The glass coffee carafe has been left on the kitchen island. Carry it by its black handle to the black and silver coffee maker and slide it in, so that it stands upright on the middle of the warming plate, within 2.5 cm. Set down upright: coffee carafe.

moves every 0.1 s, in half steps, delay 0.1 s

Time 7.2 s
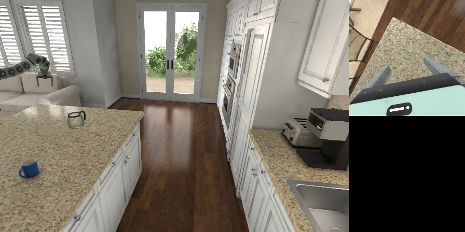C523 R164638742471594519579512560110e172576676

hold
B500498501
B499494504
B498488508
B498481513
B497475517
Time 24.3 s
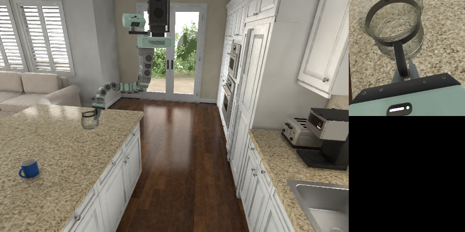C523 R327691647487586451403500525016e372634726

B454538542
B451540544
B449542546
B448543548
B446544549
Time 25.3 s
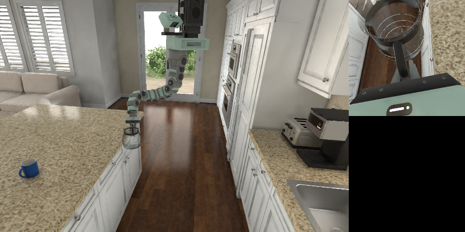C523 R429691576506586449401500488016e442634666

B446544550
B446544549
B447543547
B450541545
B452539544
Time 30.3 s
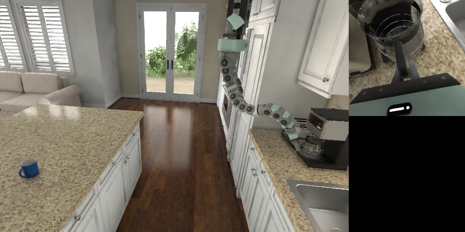C523 R733694549549586486473500404016e655636596

R548496498
R534496498
R516498499
hold
hold
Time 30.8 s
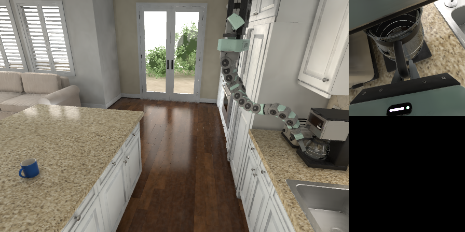C523 R743694549549586486473500404016e666634597

R498498500
R500498500
R506504501
R513508504
R511512504
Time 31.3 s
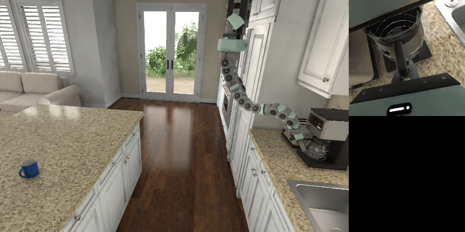C523 R743695549549586486473500404016e666634597

R504514499500500498500
R500508498
hold
hold
R498506498501500504534
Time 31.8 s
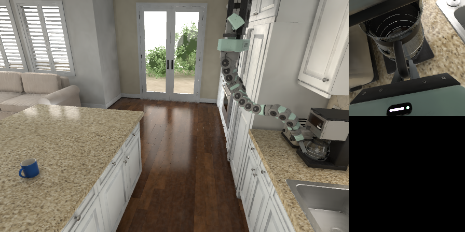C523 R745697550550585486473500404016e667635598

hold
hold
hold
hold
hold
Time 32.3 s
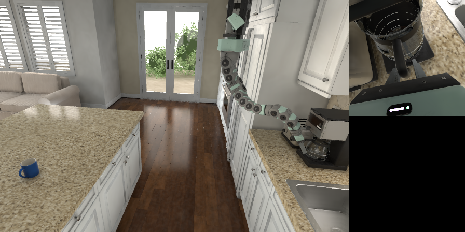C523 R744697550549586486473500404040e668635598

hold
hold
R490492502
R473480507
R453472512
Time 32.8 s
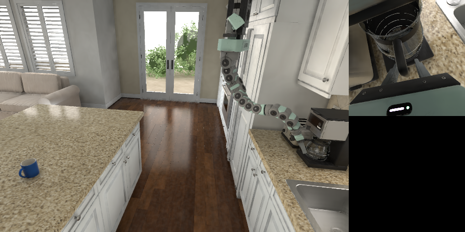C523 R744697550549586486473500404050e667635598

R442468516
R433464514e428500494
R429462512502500500500
R433466512
R447472509
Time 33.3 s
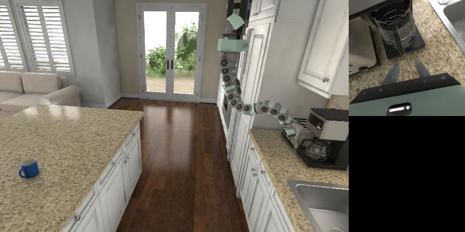C523 R726686553549586485472499404050e650636598

R465486506
R486494502
hold
hold
hold
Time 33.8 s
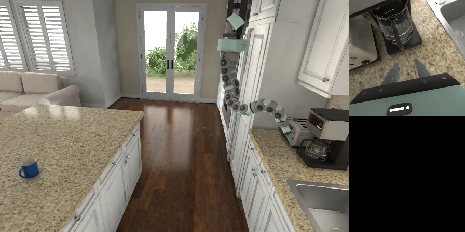C523 R720683554549586486472500404050e643636598

hold
hold
hold
hold
hold
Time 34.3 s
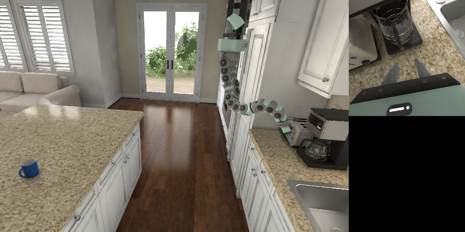C523 R720683554549586486473500404050e643636597

hold
hold
hold
hold
hold
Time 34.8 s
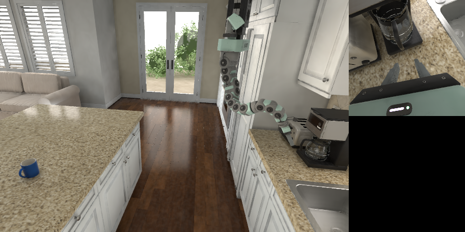C523 R720683554549586486473500404050e643636597

done
